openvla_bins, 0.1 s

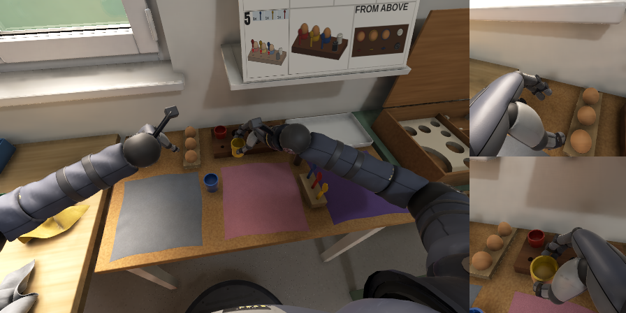R 14 -42 675, -59 47 66, -4 -83 56, 40, tips 15 18 124, 23 73 125, 6 73 125, -10 42 56, -22 42 51. L -213 -46 652, 27 19 94, 76 56 -33, 64, tips 15 -7 124, 24 -86 125, 6 -86 125, -9 -40 66, -21 -39 60. Base. Head -10 52. Camera 609, 0 -62 -79

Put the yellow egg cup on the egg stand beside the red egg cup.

129 119 136 128 132 132 69 128 128 128 128 128 128 128 128 128 128 128 128 128 128 128 128 128 128 128 128 128 171 128 128 128 128 128 128 128 128 128 128 128 128 128 128 128 128 128 128 128 128
